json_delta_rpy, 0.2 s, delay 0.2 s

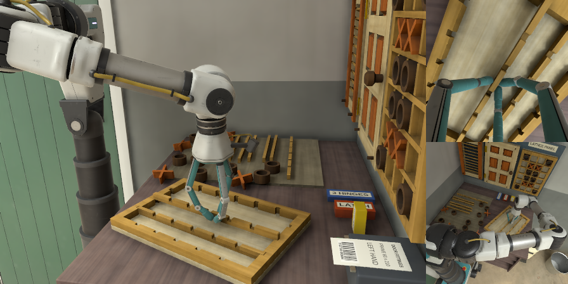R 482 -397 37, -1 7 -100, -47 -88 -6, 10, tips 0 -15 198, 7 7 198, -7 7 197. Base. Camera 600 -1120 458, -15 93 -32, 99 14 -4

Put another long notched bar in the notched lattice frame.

{"arm": {"position": {"x": -0.2, "y": 0.9, "z": 11.7}, "rotation": {"roll": -1.6, "pitch": -0.7, "yaw": 0.0}, "grip": 0.07, "thumb": {"thumb_x": 0.0, "thumb_y": 3.5, "thumb_z": 1.1}, "index": {"index_x": -1.4, "index_y": -2.8, "index_z": 2.8}, "middle": {"middle_x": 0.5, "middle_y": -1.7, "middle_z": 2.0}}}
